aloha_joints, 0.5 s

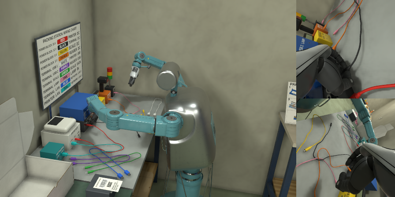R joints 140 75 -96 100 -50 83 117, 486 -327 197, 26 0 -97, -1 100 0, 12, tips 18 28 106, 17 66 108, 6 43 74. L joints 108 8 -91 59 103 -56 -47, 663 -32 22, 25 7 -97, -3 100 7, 1, tips 19 -34 106, 20 -56 107, 6 -45 63. Torso joints 142. Base. Camera -11 1639 974, 17 -90 -40, -98 -20 4
[1.884, 0.147, -1.589, 1.033, 1.806, -0.973, -0.816, 0.01, 0.019, -0.034, 0.106, 0.020, -0.056, 0.107, 0.006, -0.045, 0.063, 2.447, 1.309, -1.683, 1.752, -0.874, 1.456, 2.033, 0.13, 0.018, 0.028, 0.106, 0.017, 0.066, 0.108, 0.006, 0.043, 0.074, 0.142, 0.000, 0.000, 0.000]

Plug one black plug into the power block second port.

[1.886, 0.151, -1.588, 1.040, 1.792, -0.961, -0.827, 0.00, 0.019, -0.040, 0.104, 0.021, -0.048, 0.103, 0.006, -0.045, 0.063, 2.447, 1.308, -1.684, 1.752, -0.874, 1.456, 2.033, 0.13, 0.018, 0.028, 0.106, 0.017, 0.066, 0.108, 0.006, 0.044, 0.074, 0.142, 0.000, 0.000, 0.000]
